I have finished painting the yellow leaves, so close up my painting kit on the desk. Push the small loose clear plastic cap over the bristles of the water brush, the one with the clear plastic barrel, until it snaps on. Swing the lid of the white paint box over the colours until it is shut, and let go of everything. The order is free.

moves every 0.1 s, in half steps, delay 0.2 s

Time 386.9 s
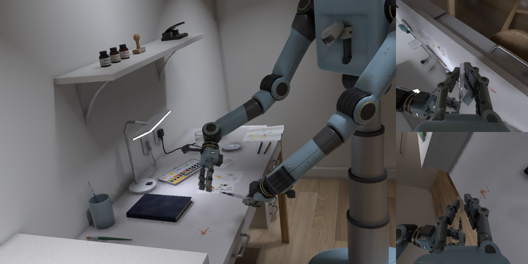C519 R483658560482553417457571555012e561601641 L518677565461561569476565428008e606599543

hold
hold
hold
R500500500
R502500499
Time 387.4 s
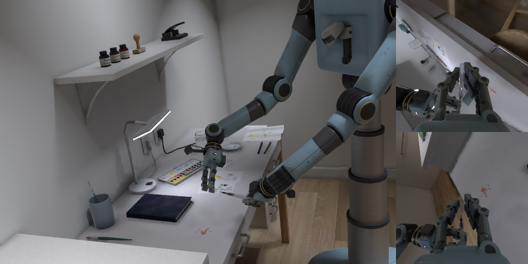C519 R485658560482553417457572555012e564602641 L518677565461561569476565428008e606599543

R508500497499502498500
R516502497
R520506497
R519508500
R518506502
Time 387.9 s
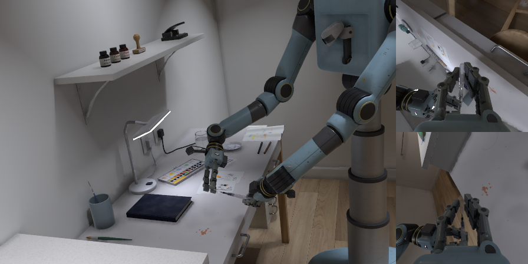C519 R487659560482553417458572555012e565603641 L518677565461561569476565428008e606599543

R518508502
R515506501
R513504500
hold
hold
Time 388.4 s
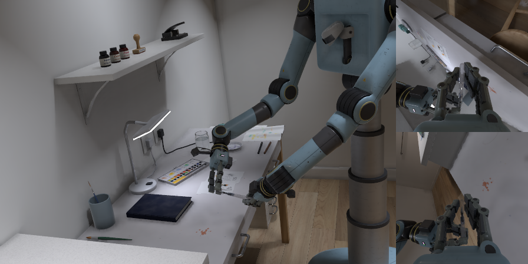C519 R490661560482553417458572555012e569606642 L518677565461561569476565428008e606599543

hold
hold
hold
hold
hold
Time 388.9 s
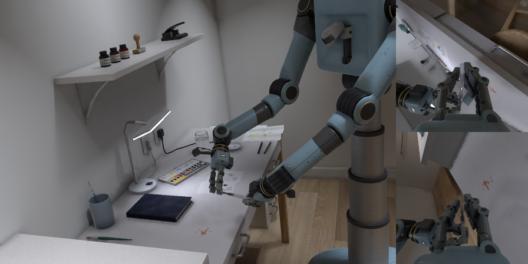C519 R491661560482553417458572555012e570607642 L518677565461561569476565428008e606599543

hold
hold
R501498502
hold
hold
